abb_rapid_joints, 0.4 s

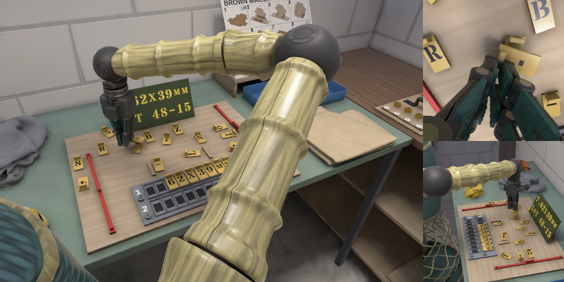R joints 114 19 71 104 -71 -75 -101, 660 95 75, 1 0 -100, 1 -100 0, 5. Torso joints 498. Base. Camera -9 -295 632, 78 15 -61, 21 -98 2
MoveAbsJ [113.8,18.9,71.5,104.4,-70.8,-75.2,-100.9], vmax, fine, tool0;
g_MoveTo 4.9;
Set_torso [498.0];
Set_base [0.0,0.0,0.0];

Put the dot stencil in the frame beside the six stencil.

MoveAbsJ [121.0,27.2,66.3,120.6,-69.7,-70.0,-60.3], vmax, fine, tool0;
g_MoveTo 0.0;
Set_torso [499.4];
